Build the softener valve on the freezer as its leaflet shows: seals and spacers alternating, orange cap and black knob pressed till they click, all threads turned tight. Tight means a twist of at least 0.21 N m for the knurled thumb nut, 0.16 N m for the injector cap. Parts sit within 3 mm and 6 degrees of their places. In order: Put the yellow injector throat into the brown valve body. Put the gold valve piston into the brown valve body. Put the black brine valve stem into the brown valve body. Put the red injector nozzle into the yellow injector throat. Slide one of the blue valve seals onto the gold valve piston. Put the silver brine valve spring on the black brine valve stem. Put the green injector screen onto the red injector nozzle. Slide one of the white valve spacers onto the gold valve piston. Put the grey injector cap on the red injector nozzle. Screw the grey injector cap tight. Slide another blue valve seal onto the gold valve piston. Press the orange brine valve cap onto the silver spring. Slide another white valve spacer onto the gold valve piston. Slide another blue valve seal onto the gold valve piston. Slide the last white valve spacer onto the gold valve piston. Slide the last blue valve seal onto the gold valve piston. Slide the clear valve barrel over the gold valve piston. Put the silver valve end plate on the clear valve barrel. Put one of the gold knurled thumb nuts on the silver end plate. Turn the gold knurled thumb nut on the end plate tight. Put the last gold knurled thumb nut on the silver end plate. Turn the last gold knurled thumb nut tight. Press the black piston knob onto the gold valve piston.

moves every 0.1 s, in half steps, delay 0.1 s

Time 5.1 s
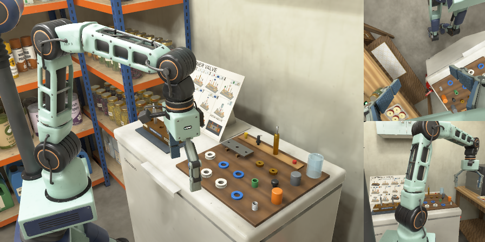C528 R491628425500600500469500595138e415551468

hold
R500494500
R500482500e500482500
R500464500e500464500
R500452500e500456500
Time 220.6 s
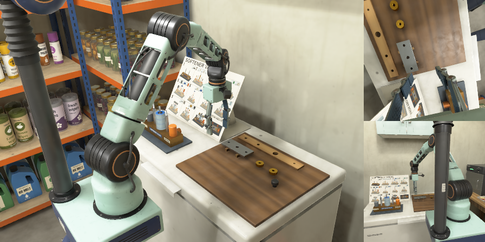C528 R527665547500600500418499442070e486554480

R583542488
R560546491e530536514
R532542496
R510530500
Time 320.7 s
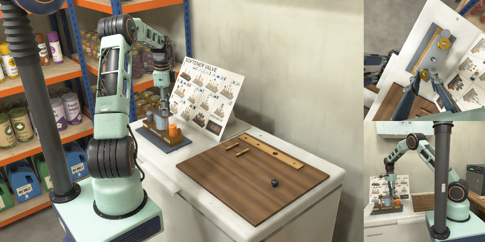C528 R473656577500600500524500597027e449556498

R498500499498602499500
R498500499498594499500
R498500499500580500500
R498500499500560500500
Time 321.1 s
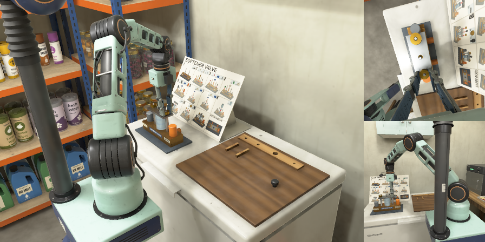C528 R473657577500600500583500556027e443557500

R498500499500546500500
R500500500500532500500
hold
R500500500500506500500
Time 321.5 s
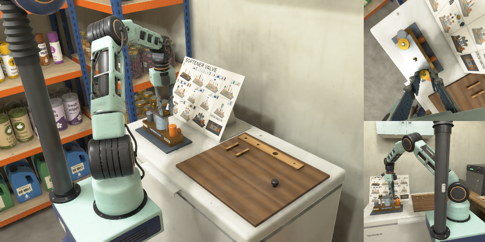C528 R473657577500600500596500530027e441558500

hold
hold
R500500500500502500515
hold
hold
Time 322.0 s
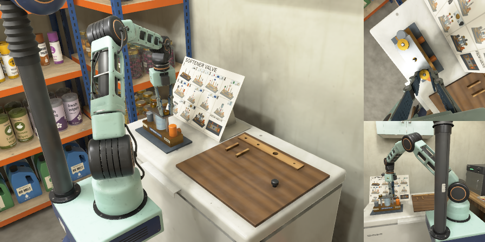C528 R473657577500600501596500529030e441558500

R500500500
hold
hold
R500490500
R501470498
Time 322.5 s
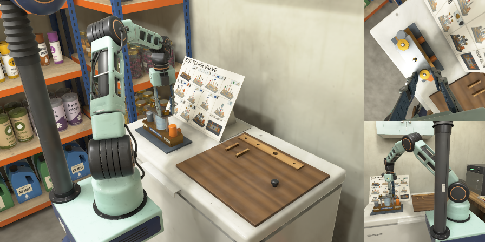C528 R473657577500600501596500528042e441558500

R510450490
R525438476500498500500
R546448459500494500500
R565474440499492502500
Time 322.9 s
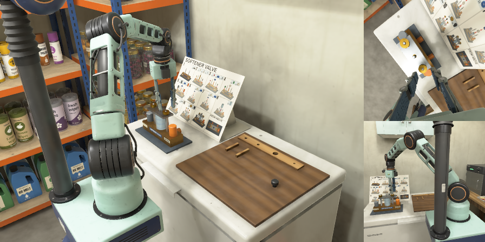C528 R475647574500600501596500529042e442554496

R573502429499492502500
R575516428498494499500
R575520428498494499500
R575522428498492499500
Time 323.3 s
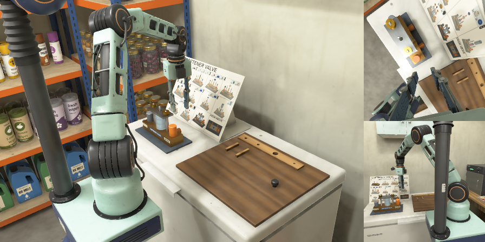C528 R490645560500600501594500534042e447547488

R575522428500492500500
R573522429500492500500
R574522430498494499500
R575522428498494499500
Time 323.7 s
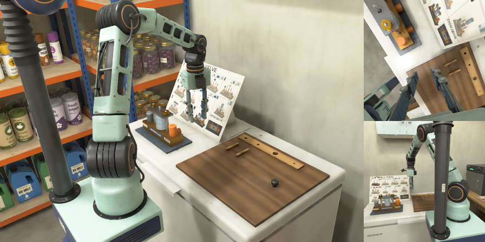C528 R507650544500600501592500540042e454544483

R574522430500492500500
R574522430500492500500
R575522428498494499500
R574522427498494499500
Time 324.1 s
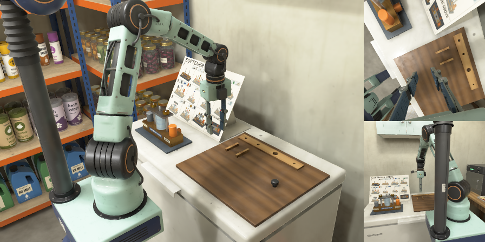C528 R523655528499600501589500545042e462544480

R574522427500492500500e538510498
R574522430500492500500
R574522430498494499500
R575522428500494497500
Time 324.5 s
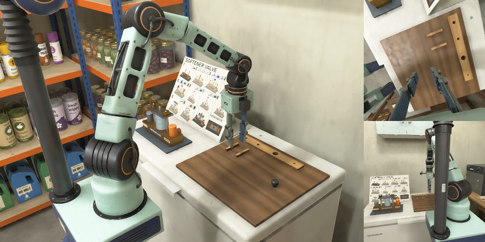C528 R540660512499600500587501550042e471546479

R575522428501492498500
R574522430500492500500
R569528434500494500500
R563540439500494497500
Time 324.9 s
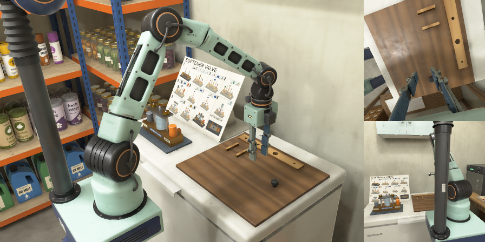C528 R556665496499600500584500555042e483550477

R546544456500494497500
R523542477
R509530491
hold
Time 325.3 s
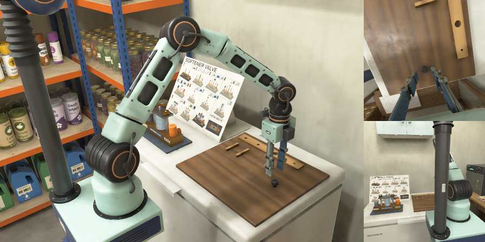C528 R566674486500600500582500558042e494556476

hold
hold
R500500500
hold
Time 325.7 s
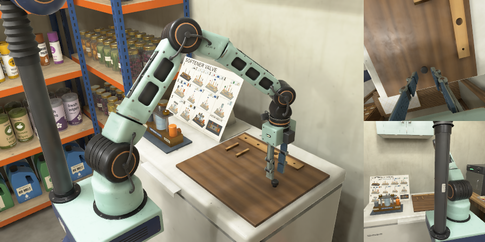C528 R567676486500600500582500558042e494557477

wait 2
R500520500
R501540498
R501546498
R501538498
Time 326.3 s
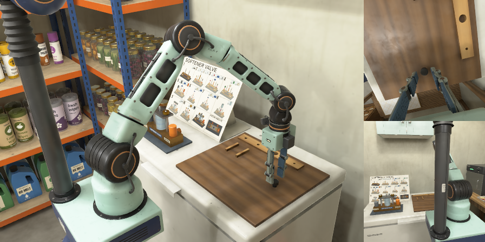C528 R567681486500600500582500558042e496559477

R498522499
hold
R500500500
hold
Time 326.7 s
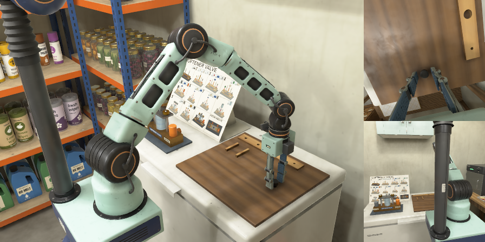C528 R567685485500600500582500558042e498561478

R500500500500500500460
R500500500500500500460
R500500500500500500460
R500500500500500500463
hold
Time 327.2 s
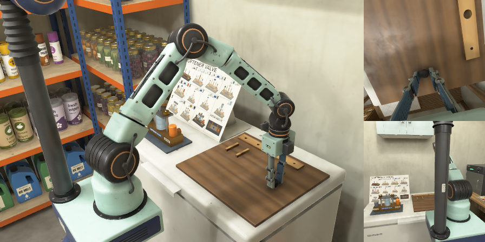C528 R567685485500600500582500558025e498561478

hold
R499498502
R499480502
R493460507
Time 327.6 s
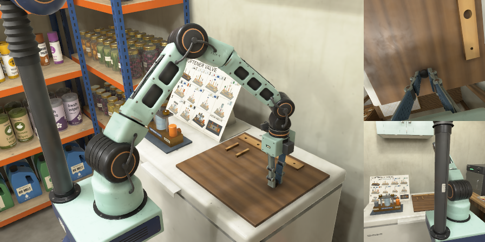C528 R567685486500600500582500558023e498561478

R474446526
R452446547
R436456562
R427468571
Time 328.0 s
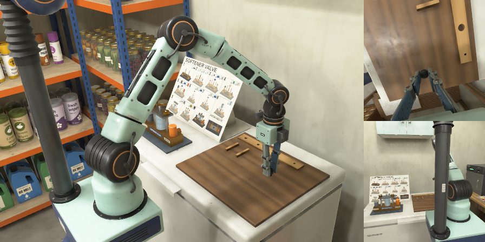C528 R561675491501600500582499558024e490555478

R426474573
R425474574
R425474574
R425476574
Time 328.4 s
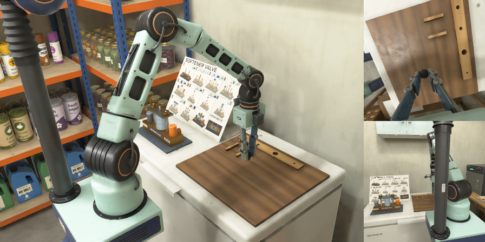C528 R545668507501600500582499558024e477549481

R424476576
R425474574
R425474574
R425474574
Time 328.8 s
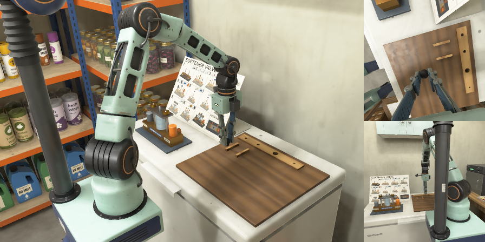C528 R528663524501600500582500558023e466546482

R425474574
R425474574
R425476574
R424476576
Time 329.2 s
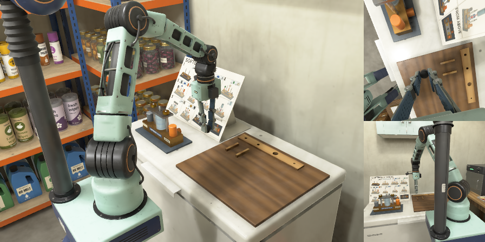C528 R512657540501600500582500558023e458546485

R425476574
R426476573e465514524
R425474574
R425476574
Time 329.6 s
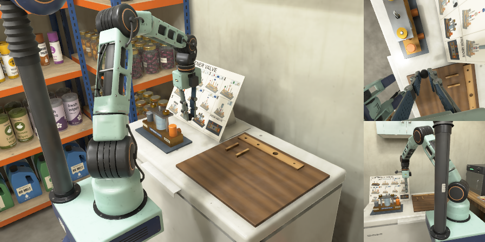C528 R495651557500600500582500558023e450548489

R425476574
R425476574
R427478571
R434482566
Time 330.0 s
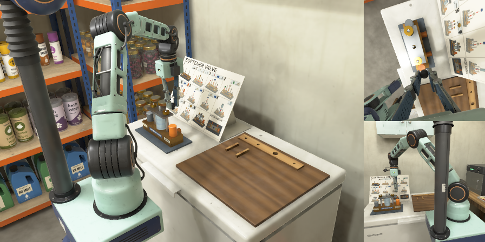C528 R479646574500600500582500558023e445553496

R451496548
R468508531
R485508514
hold
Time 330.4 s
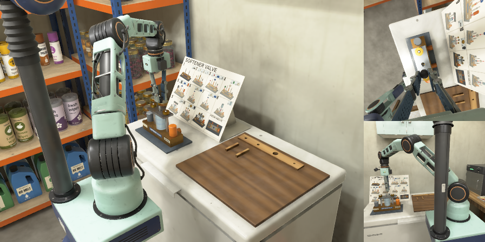C528 R467644585500600500582500558023e441560502

R500500500
hold
hold
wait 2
R495512507
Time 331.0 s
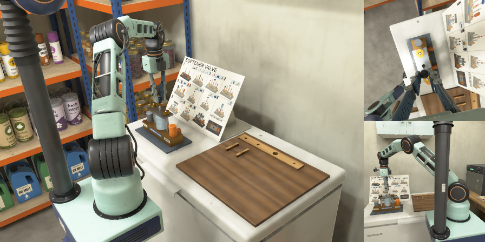C528 R467645585500600500582500558023e441560502

R491526513
R492528511
R498520503
R501516498
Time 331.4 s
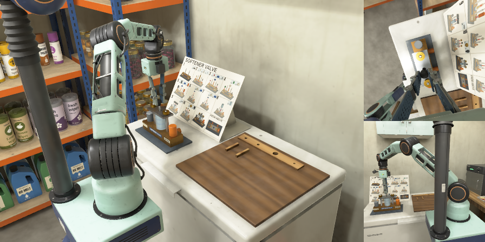C528 R465649587500600500582500558023e441562505

R500514500
R500516500
R500516500
R500520500
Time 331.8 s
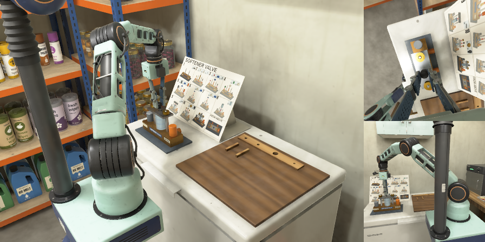C528 R466652587500600500582500558023e441563505

R500524500
hold
hold
R500514500
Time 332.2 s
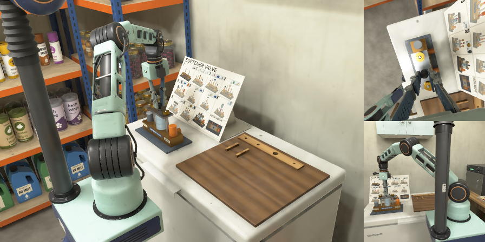C528 R466652587500600501582499558023e441563505

R500504500
R500496500
R498488499
hold
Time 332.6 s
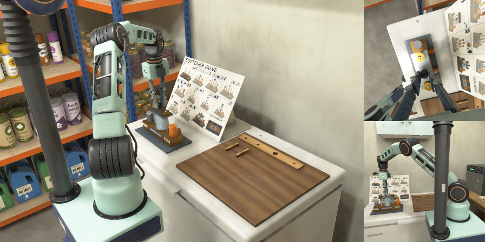C528 R466652587500600500582500558023e441563505

R501492498
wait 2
R500500500
R500506500
hold
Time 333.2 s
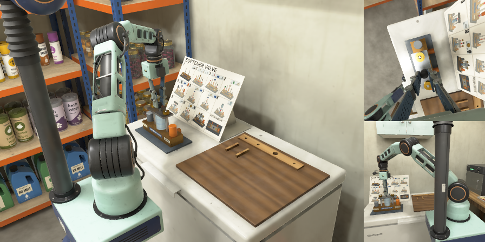C528 R466652587500600500582500558023e441563505

hold
R500502497
hold
hold
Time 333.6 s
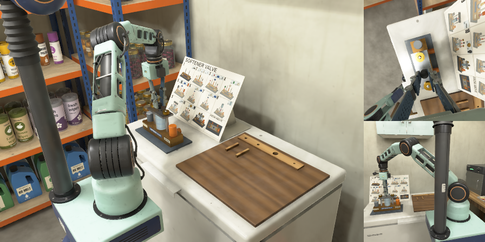C528 R466652587500600501582500558023e441563505

R500502500
hold
R500502500499500502537
hold
hold
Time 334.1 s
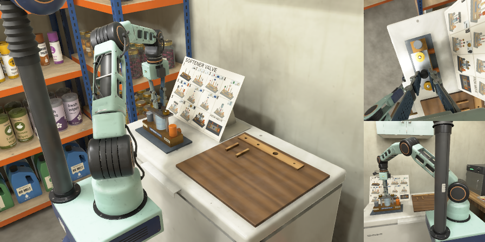C528 R466652587500600500582500558027e441563505

hold
hold
hold
R500490500
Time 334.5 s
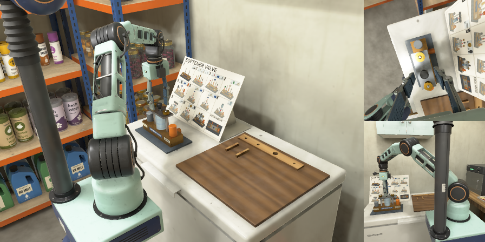C528 R466653587499600500582500558060e441563505

R500474500
R500454500
R501436498
R499426492
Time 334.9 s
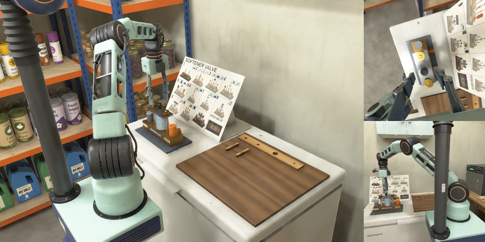C528 R466645587499600500582500558060e441562504

R498422486
R496424475
R496428465
R494440464498500499500
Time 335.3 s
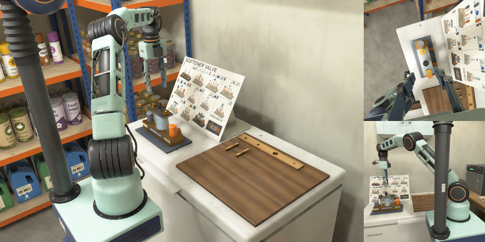C528 R465628583500600501582500558060e442556499

R494456471
R497476483
hold
hold
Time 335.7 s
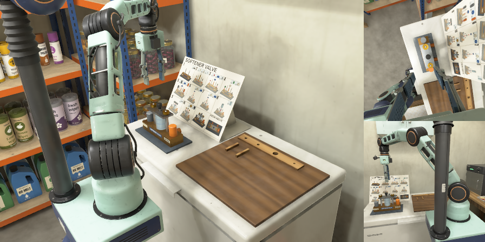C528 R464620577500600500582500558060e441551493

hold
hold
hold
hold
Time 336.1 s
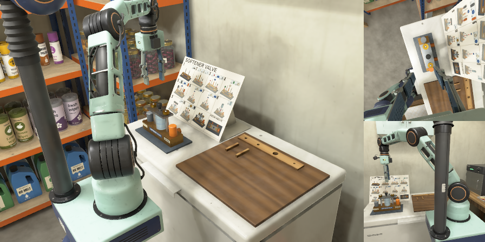C528 R464620577500600500582500558060e441551493

hold
hold
hold
hold
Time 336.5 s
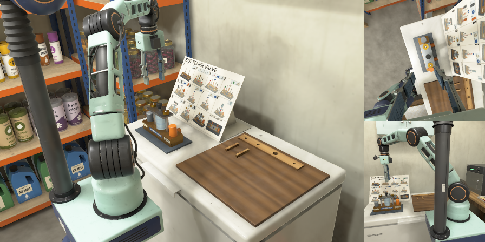C528 R464620577500600500582500558060e441551493

hold
hold
hold
hold
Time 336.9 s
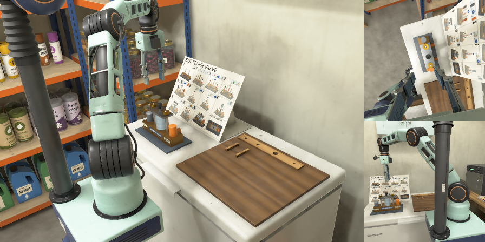C528 R464620577500600500582500558060e441551493

done
